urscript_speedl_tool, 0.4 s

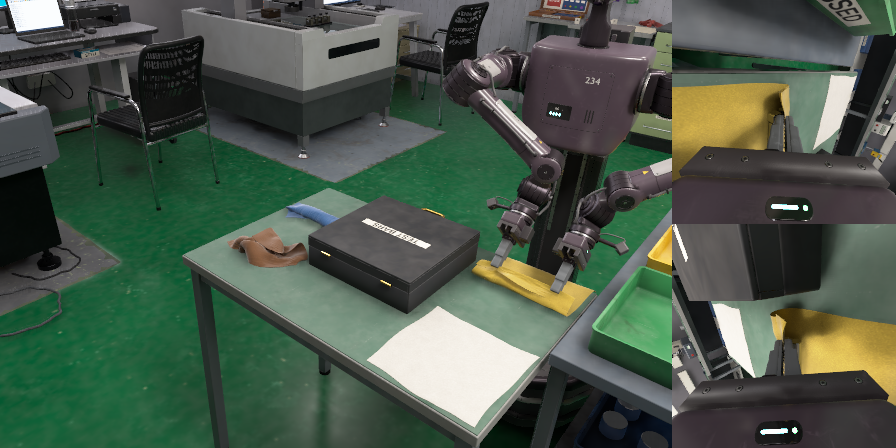R 407 758 1180, -48 71 -52, 48 71 52, 2. L 519 757 1076, -48 71 -52, -48 -71 -52, 2. Base. Camera 797, 1 48 88, 100 -1 0

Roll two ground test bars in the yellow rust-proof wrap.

speedl(in_tool([0.002, -0.008, -0.005, 0.00, 0.00, 0.00]), a=5) # right
rq_move(214) # right
speedl(in_tool([-0.001, 0.008, -0.007, 0.00, 0.00, 0.00]), a=5) # left
rq_move(213) # left
set_base([0.000, 0.000, 0.000])
